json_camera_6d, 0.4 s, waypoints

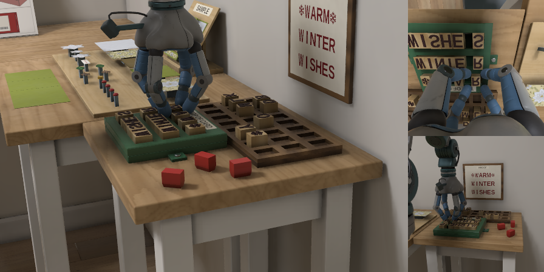R -52 -56 1068, 4 94 33, 42 -31 85, 36, tips 0 -28 158, 27 0 157, 0 28 157, -27 0 157. Base. Camera 337, -4 -94 -33
{"arm": {"position": [-0.052, -0.056, 1.068], "rotation": [-0.907, -0.100, 0.409, 0.419, -0.314, 0.852], "gripper": 0.036, "thumb": [0.000, -0.028, 0.158], "index": [0.027, 0.000, 0.157], "middle": [0.000, 0.028, 0.157], "ring": [-0.027, 0.000, 0.157]}, "base": [0.000, 0.000, 0.000]}

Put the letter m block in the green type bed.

{"arm": {"position": [-0.045, -0.077, 1.062], "rotation": [-0.899, -0.106, 0.424, 0.435, -0.312, 0.845], "gripper": 0.036, "thumb": [0.000, -0.027, 0.158], "index": [0.027, 0.000, 0.157], "middle": [0.000, 0.027, 0.158], "ring": [-0.027, 0.000, 0.158]}, "base": [0.000, 0.000, -0.001]}
